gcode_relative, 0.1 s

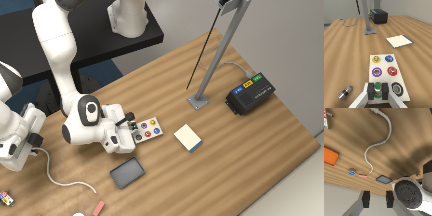R 559 -200 200, 24 29 -93, -76 64 0, 27. L 565 155 50, 8 90 -43, 100 -9 0, 13. Camera 989 -99 1262, -34 29 -90, 43 89 13

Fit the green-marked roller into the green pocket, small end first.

T2 G91 G1 X-0.1 Y0.1 Z-2.1 A0.0 B0.0 C0.0 S8.9
